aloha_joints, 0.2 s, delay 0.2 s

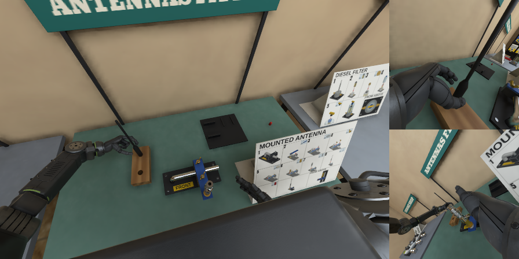R joints 26 83 -124 125 49 66 54, 149 -172 223, 5 100 0, 100 -5 0, 23, tips 46 87 62, 22 117 86, 4 129 85, -15 122 82, -33 103 71. L joints 33 40 -51 60 131 -58 -33, 500 175 106, -38 -78 -50, -90 44 -1, 41, tips 13 -13 104, 20 -66 106, 5 -66 105, -8 -34 55, -18 -33 50. Torso joints 911. Base. Head -14 55. Camera 122 -18 710, 56 -14 -82, -24 -97 0
[0.571, 0.702, -0.883, 1.052, 2.295, -1.005, -0.567, 0.51, 0.013, -0.013, 0.104, 0.020, -0.066, 0.106, 0.005, -0.066, 0.105, -0.008, -0.034, 0.055, -0.018, -0.033, 0.050, 0.459, 1.440, -2.160, 2.180, 0.860, 1.148, 0.945, 0.29, 0.046, 0.087, 0.062, 0.022, 0.117, 0.086, 0.004, 0.129, 0.085, -0.015, 0.122, 0.082, -0.033, 0.103, 0.071, 0.911, 0.000, 0.000, 0.000, -0.243, 0.958]

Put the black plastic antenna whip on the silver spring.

[0.552, 0.694, -0.884, 1.073, 2.287, -0.977, -0.566, 0.51, 0.013, -0.013, 0.104, 0.020, -0.066, 0.106, 0.005, -0.066, 0.105, -0.008, -0.034, 0.055, -0.018, -0.033, 0.050, 0.459, 1.440, -2.160, 2.179, 0.860, 1.148, 0.945, 0.30, 0.046, 0.087, 0.062, 0.022, 0.120, 0.081, 0.004, 0.128, 0.086, -0.015, 0.121, 0.082, -0.033, 0.103, 0.071, 0.911, 0.000, 0.000, 0.000, -0.242, 0.958]
